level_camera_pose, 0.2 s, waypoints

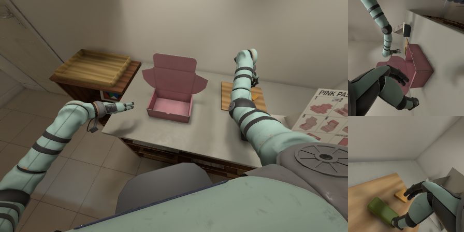R 449 493 535, 1 100 -1, 100 -1 0, 55, tips 13 5 104, 18 73 105, 3 73 105. L -225 465 339, 8 74 67, -97 20 -11, 41, tips 13 -13 105, 18 -66 105, 3 -67 105. Base. Head -14 53. Camera 1397, 2 85 53, 100 -2 0
R612623384501600499600499500055t500500500i500500500m500500500 L444616335508574567403520489041t500500500i500500500m500500500 B500500500 E500500

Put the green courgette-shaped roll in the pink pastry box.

R612628384500600500600500505055 L444616335508574567403520489042
